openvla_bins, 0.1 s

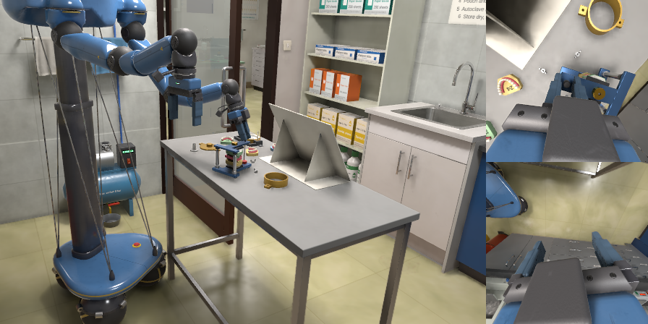R -176 -133 1240, -4 94 34, 76 25 -60, 94. L 11 -109 1790, 30 94 14, -51 28 -81, 23. Base. Camera 648, 4 -94 -34

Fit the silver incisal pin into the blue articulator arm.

128 128 128 128 128 128 255 128 128 128 128 128 128 66 128 128 128
